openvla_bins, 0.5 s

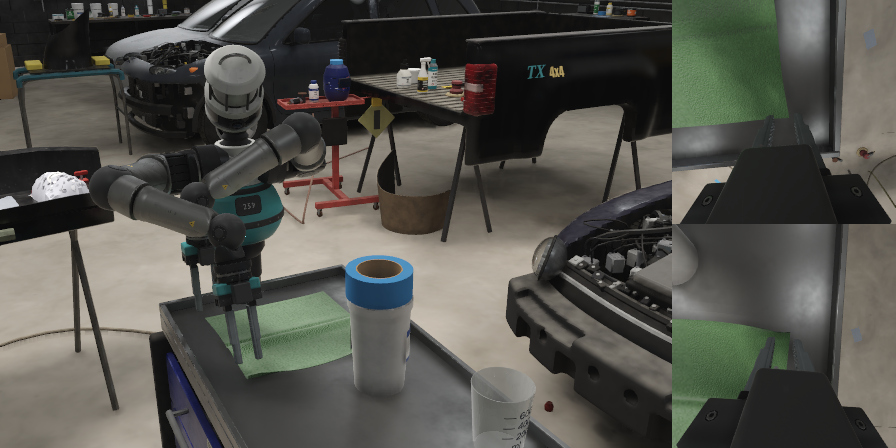R -161 240 1272, 17 99 1, -91 16 -39, 26. L -271 168 1472, 4 96 28, -90 16 -39, 28. Camera 1828, -1 -93 -36

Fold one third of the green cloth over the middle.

127 134 129 128 128 128 84 131 140 127 128 128 128 90
